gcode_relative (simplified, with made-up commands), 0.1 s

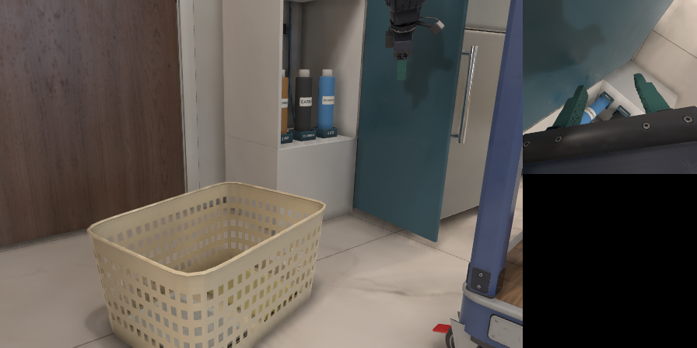R 665 -104 561, 25 -54 -80, -42 68 -60, 68. Camera 60 1016 567, 70 -66 -26, -68 -73 1

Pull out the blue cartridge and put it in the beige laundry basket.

G91 G1 X14.3 Y-2.4 Z0.1 A0.6 B-4.1 C-2.4 S68.0
